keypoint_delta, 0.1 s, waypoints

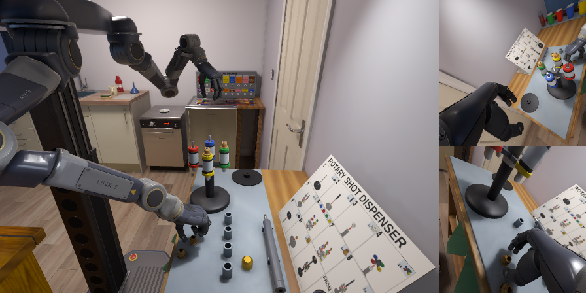R -82 522 497, 0 100 0, 83 0 55, 36, tips 15 21 124, 24 72 126, 6 72 126, -10 40 66, -21 39 59. L -41 192 938, 0 100 0, -80 0 59, 44, tips 15 -17 124, 24 -76 125, 6 -76 125, -10 -40 66, -22 -39 59. Base. Camera 565, 0 42 91, 100 0 0

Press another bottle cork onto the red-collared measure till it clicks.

R499508501504501502497501497t500500500m500500500r500500500l501500500 L501500500499500500498500499t500500500i500500500m500500500r500500500l501500499 B500500500
